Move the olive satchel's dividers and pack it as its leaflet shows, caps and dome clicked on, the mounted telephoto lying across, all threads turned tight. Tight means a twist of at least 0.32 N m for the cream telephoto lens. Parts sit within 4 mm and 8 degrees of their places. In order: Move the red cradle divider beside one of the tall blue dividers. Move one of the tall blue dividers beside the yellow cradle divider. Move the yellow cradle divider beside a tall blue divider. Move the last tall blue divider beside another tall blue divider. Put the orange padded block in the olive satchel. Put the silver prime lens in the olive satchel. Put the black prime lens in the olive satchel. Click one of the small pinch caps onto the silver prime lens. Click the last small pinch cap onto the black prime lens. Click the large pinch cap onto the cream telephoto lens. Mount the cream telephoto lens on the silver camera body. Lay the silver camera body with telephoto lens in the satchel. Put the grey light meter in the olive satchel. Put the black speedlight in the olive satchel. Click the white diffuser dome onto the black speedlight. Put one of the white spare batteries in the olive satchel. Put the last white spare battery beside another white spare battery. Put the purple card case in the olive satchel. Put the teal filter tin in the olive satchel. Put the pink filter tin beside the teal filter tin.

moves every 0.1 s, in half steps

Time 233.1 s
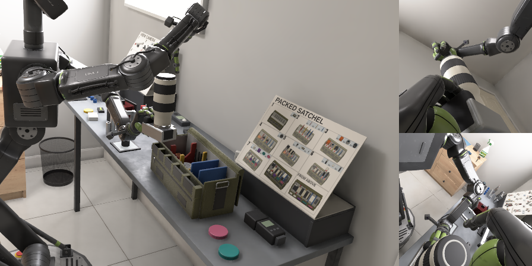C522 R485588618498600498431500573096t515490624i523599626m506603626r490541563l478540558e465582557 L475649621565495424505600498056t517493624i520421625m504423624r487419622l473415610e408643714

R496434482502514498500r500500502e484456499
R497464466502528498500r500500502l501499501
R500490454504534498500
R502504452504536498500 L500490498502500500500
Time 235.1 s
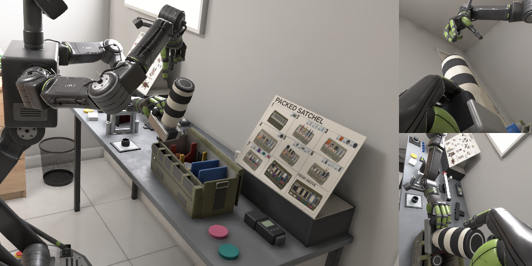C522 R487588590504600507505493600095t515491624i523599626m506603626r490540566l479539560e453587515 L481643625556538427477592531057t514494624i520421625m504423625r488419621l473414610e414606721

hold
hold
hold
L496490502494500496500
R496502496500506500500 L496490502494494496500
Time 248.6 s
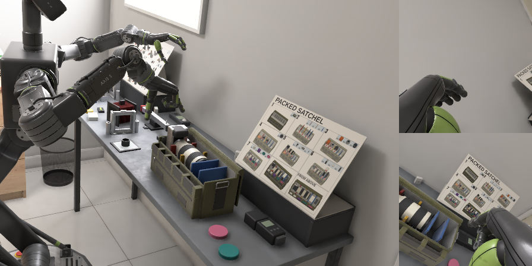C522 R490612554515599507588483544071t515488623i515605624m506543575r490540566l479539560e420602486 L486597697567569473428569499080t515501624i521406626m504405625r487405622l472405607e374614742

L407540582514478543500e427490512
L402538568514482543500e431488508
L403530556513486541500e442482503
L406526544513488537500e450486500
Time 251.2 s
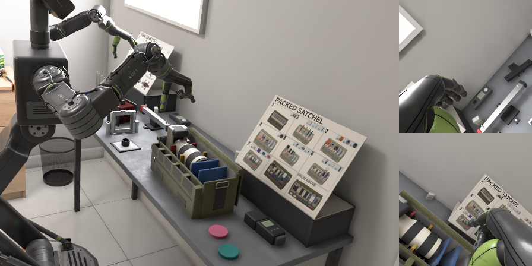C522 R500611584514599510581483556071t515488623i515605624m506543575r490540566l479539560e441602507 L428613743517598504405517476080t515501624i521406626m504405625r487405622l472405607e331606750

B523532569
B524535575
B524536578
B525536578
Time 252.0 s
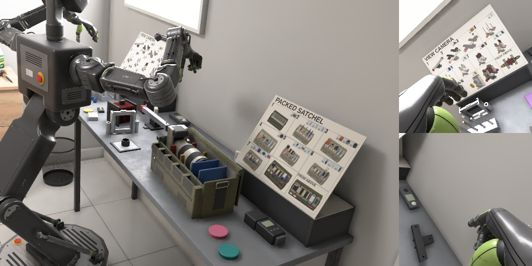C522 R504612682508599514549483586071t515488623i515605624m506543575r490540566l479539560e484602586 L370613793513598511425517437080t515501624i521406626m504405625r487405622l472405607e279606757

B519527558
B516522550
B513518540
B510513529
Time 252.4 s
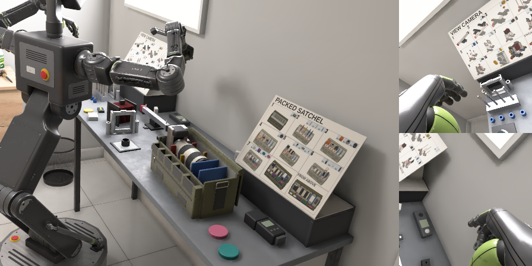C522 R494611715506599515535483592071t515488623i515605624m506543575r490540566l479539560e490602616 L345613804512598513435517426080t515501624i521406626m504405625r487405622l472405607e261606754

B506508518
hold
hold
R502502496t500502501i500499501 B500500500
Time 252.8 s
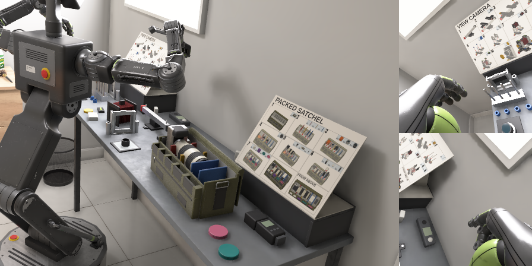C522 R492611721506599516532483593071t515488623i515605624m506543575r490540566l479539560e490602623 L340613805511598513438517424080t515501624i521406626m504405625r487405622l472405607e257607753

R505518510500506502500t500516501i500488501
R508540527500510504500i500489501
R513560537501516508500t500512501
R518572544501520508500t500505500i500494500
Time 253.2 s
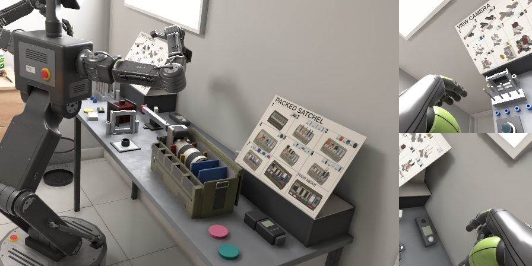C522 R494619726503599516539484591051t515503626i515594625m506543575r490540566l479539560e491602625 L339613805511598513438517424080t515501624i521406626m504405625r487405622l472405607e257607753

R520578546501520508500t500511499i500480500
R520582546503522510500t500502498i500493501
R520582548503522510500t500498499i500502500
R520582548503522510500
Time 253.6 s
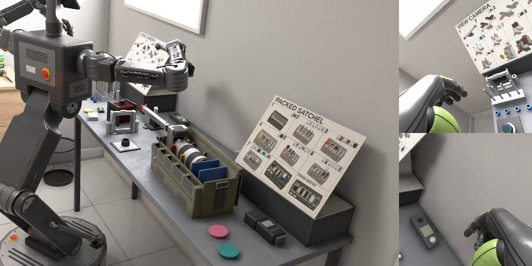C522 R498637736498599516554487583041t515508625i515584626m506543575r490540566l479539560e494604632 L340613805511598513438517424080t515501624i521406626m504405625r487405622l472405607e257607753

R520582548503522508500
R520584548501524508500e510508553
R520584548501524510500
R520580548503522510500
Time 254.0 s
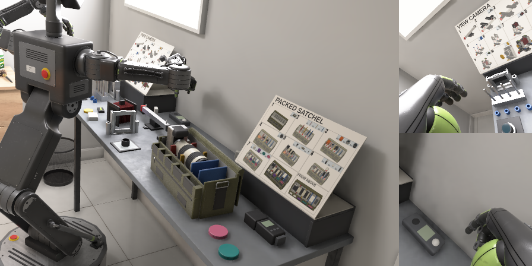C522 R502656747494598517568492573046t515505624i515589625m506543575r490540566l479539560e496606644 L340613805511598513438517424080t515501624i521406626m504405625r487405622l472405607e257606753

R520582548503522508500
R520582548503522508500
R520582548501524510500
R520580546501522510500e494528570
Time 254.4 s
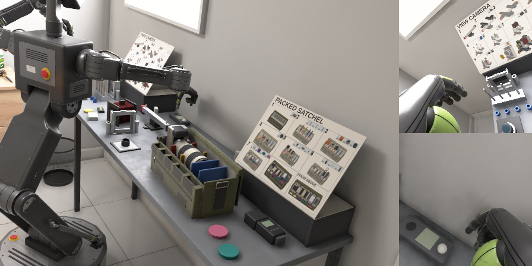C522 R506674758489597520579497561046t515505624i515589625m506543575r490540566l479539560e496613658 L340613805511598513438517424080t515501624i521406626m504405625r487405622l472405607e257606753

R519572542503520508500
R515556533503518506500
R508530519
hold
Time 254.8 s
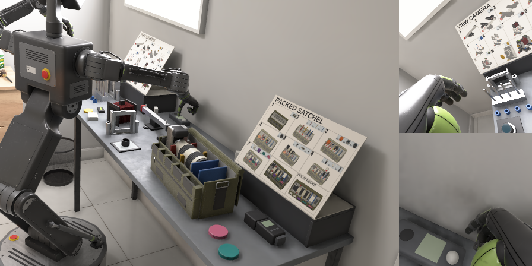C522 R509687765486596522586500551046t515505624i515589625m506543575r490540566l479539560e494618668 L340613805511598513438517424080t515501624i521406626m504405625r487405622l472405607e257607753

hold
hold
R500498498
hold
R502500498
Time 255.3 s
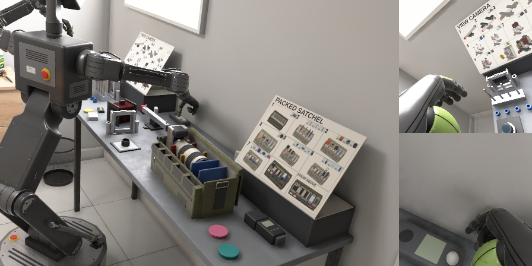C522 R509687765487596523586500551046t515505624i515589625m506543575r490540566l479539560e494618668 L339613805511598513438517424080t515501624i521406626m504405625r487405622l472405607e257607753

hold
R502498498
hold
hold
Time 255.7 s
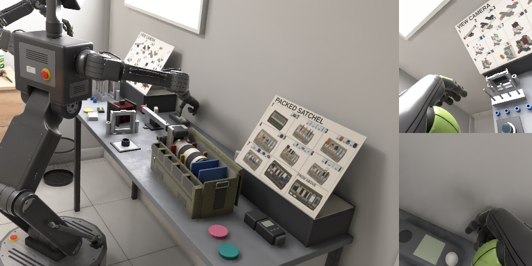C522 R510687765487596523586500551046t515505624i515589625m506543575r490540566l479539560e494618668 L339613805511598513438517424080t515501624i521406626m504405625r487405622l472405607e257607753

hold
R495520492
R493542485
R495544488
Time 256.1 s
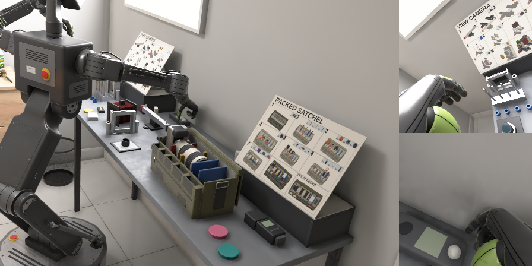C522 R509692764487597522586500551046t515505624i515589625m506543575r490540566l479539560e494620667 L339613805511598513438517424080t515501624i521406626m504405625r487405622l472405607e257607753

R498534496
R498528498
R500522498
R500512498
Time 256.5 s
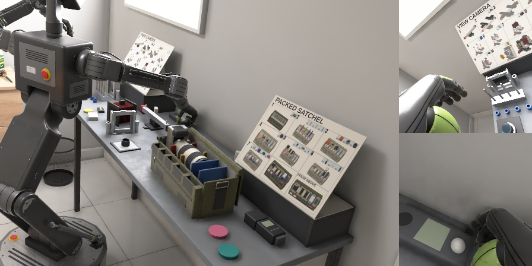C522 R509699764487597522586500551046t515505624i515589625m506543575r490540566l479539560e493624668 L339613805511598513438517424080t515501624i521406626m504405625r487405622l472405607e257607753

hold
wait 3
Rt500505500i500495500
hold
Rt500505500i500495500
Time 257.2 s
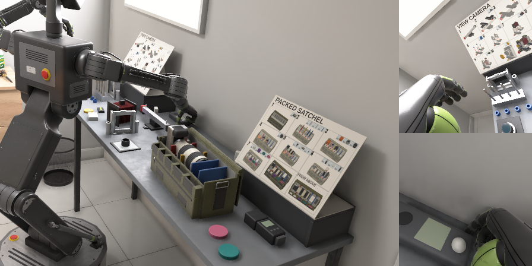C522 R509699764487597523586500551041t515508624i515585625m506543575r490540566l479539560e493624669 L339613805511598513438517424080t515501624i521406626m504405625r487405622l472405607e257607753

Rt500504500i500495500
Rt500504500i500495500
Rt500504500i500495500
Rt500504500i499500500
Rt500501500i500498500m500500499
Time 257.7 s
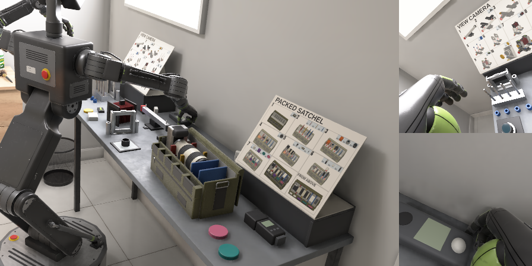C522 R509699764487596523586500551035t515512624i515581625m506543575r490540566l479539560e493624669 L339613805511598513438517424080t515501624i521406626m504405625r487405622l472405607e257607753

Rt500505500i500493500m501500497r500500499l500500499
Rt500509499i501489499r500500497l501500497
Rm500500497
Rt500511499i501489499m500500497r500500497
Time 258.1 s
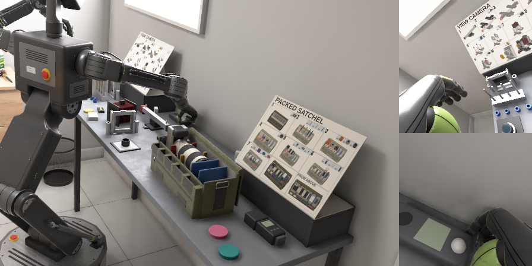C522 R509699764487597523586500551033t515513624i515579625m506544571r490540563l479539557e493624669 L339613805511598513438517424080t515501624i521406626m504405625r487405622l472405607e257607753

Rm500500497r500500497l501500497
Rm500500497
Rm500500497r500500497
R500494498m500500497r500501497l500500498
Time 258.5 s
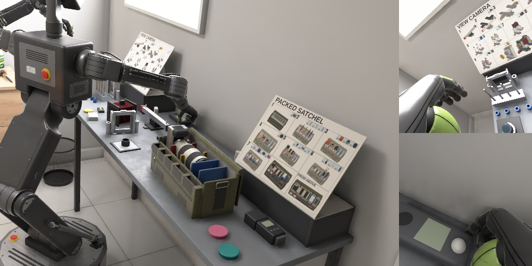C522 R509699764487597523586500551033t515513624i515579626m506544568r490540560l479539554e493624669 L339613805511598513438517424080t515501624i521406626m504405625r487405622l472405607e257607753

R498476502498500498500
R496452506496500498500m500500497r500501498l500501498e503472510
R489434513494500497500
R486426521492500495500
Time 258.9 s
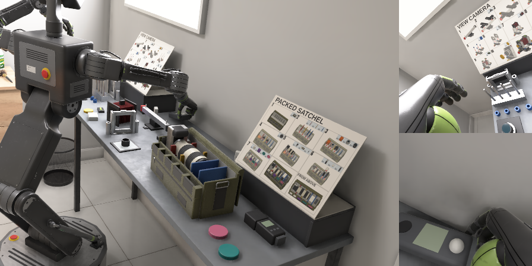C522 R508689766489597519586500551033t514513624i515579626m506544564r490541557l479540552e494619670 L340613805511598513438517424080t515501624i521406626m504405625r487405622l472405607e257606753

R480428528492500495500t501511499m500501498r500501499l500501499
R477430536494500496500
R472438542494500496500
R470446548492500497500r499501499l500501499
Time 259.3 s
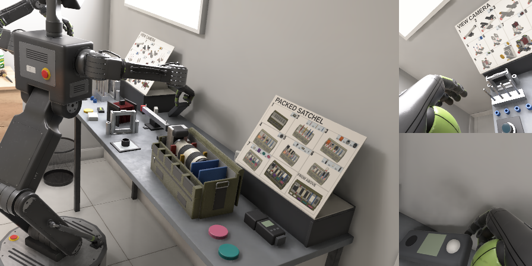C522 R503675774492599514586500551034t514513624i515579626m506545563r490542557l478541551e492614677 L339613805511598513438517424080t515501624i521406626m504405625r487405622l472405607e257606753

R467454553492500497500
R467462555494498496500e472482570
R470472550494498496500e471482562 Le500502500
R474478542494500496500
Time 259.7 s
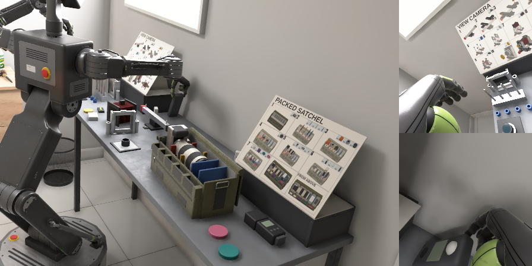C522 R496669786495599509586500551034t514513624i515579626m506545563r490543556l478542551e487610690 L339613805511598513438517424080t515501624i521406626m504405625r487405622l472405607e257606752

R482474529489502493500
R486460519481500488500
R489462515473500484500
R489470515473500484500
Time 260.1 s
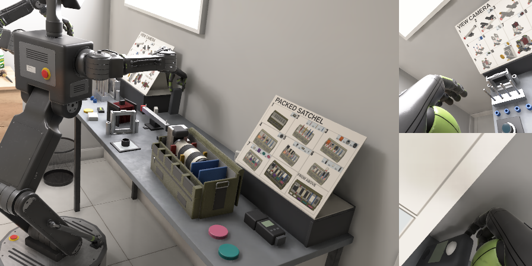C522 R493662790504600493586500551034t515513624i515579626m506545563r490543556l478542551e479606702 L339613805511598513438517424080t515501624i521406626m504405625r487405622l472405607e257606753

R491482507483500489500
R498492500
hold
hold
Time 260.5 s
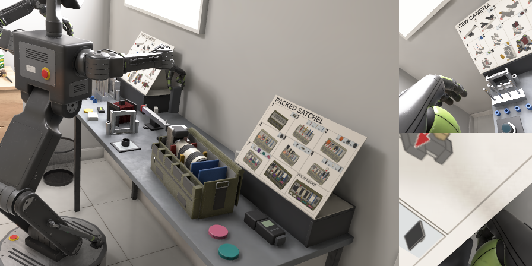C522 R493661791508599488586499551034t515513624i515579626m506545563r490543556l478542551e475605707 L339613805511598513438517424080t515501624i521406626m504405625r487405622l472405607e257606753

hold
hold
hold
R498496496
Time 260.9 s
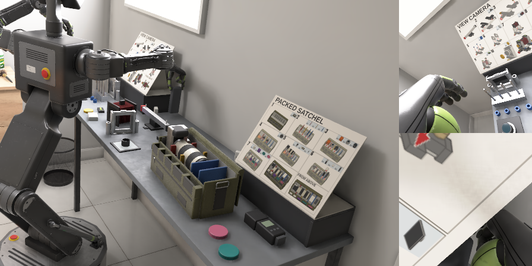C522 R493661791508599488586499551034t515513624i515579626m506545563r490543556l478542551e475605707 L339613805511598513438517424080t515501624i521406626m504405625r487405622l472405607e257606753

hold
hold
hold
hold
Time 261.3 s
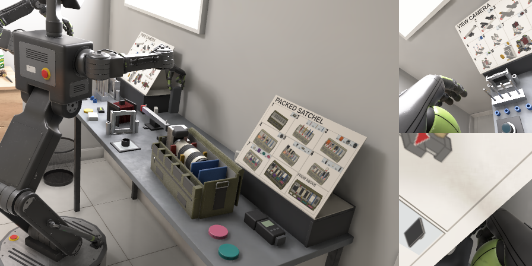C522 R493661791508599488586499551034t515513624i515579626m506545563r490543556l478542551e476605706 L339613805511598513438517424080t515501624i521406626m504405625r487405622l472405607e257606753

R500484482
R501470464
R502454450
R501448442e532470453
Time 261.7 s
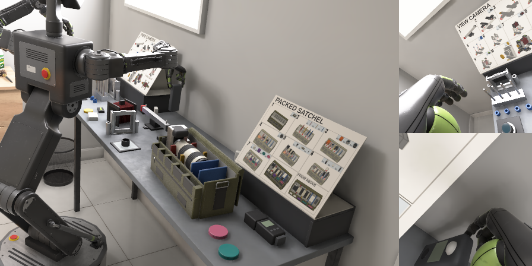C522 R493654783508599489586499551034t515513624i515579626m506545563r490543556l478542551e480602701 L339613805511598513438517424080t515501624i521406626m504405625r487405622l472405607e257606753

R501444436498500502500e530466448
R501444436e526468450
R501450444
R500460454
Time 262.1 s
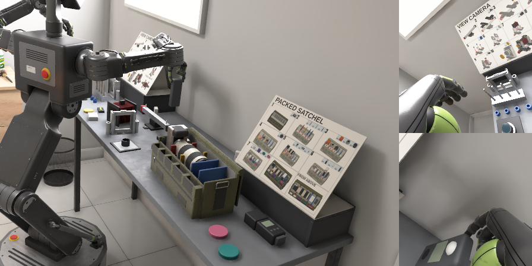C522 R493644771507599488586500551034t515513624i515579626m506545563r490543556l478542551e486595689 L339613805511598513438517424080t515501624i521406626m504405625r487405622l472405607e257607753

R500476472
hold
R500498498500500500500
hold
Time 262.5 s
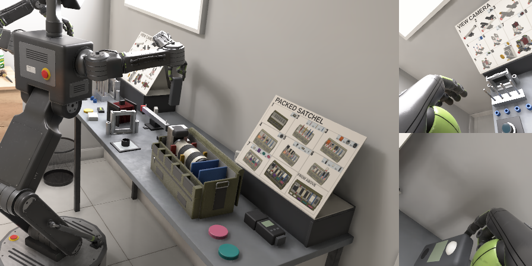C522 R493642769507599488586500551034t515513624i515579626m506545563r490543556l478542551e488594687 L339613805511598513438517424080t515501624i521406626m504405625r487405622l472405607e257607753

R499494494500498500500t502513499i501487498
R498478480498490498500t502520497i502481496l500500501
R495460465498482498500t502522497i502479496
R492444451498476498500t501523496
